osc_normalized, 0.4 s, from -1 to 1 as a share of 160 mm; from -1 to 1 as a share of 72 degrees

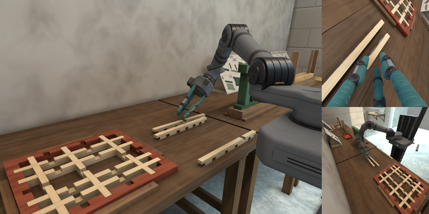R 589 -34 62, 3 78 -62, 4 62 78, 31. Base. Camera -51 684 397, 70 -64 -31, -67 -74 1

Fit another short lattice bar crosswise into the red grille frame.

[-0.006, 0.000, -0.094, -0.006, 0.000, -0.007, 0.51, 0.000, 0.000, 0.000]
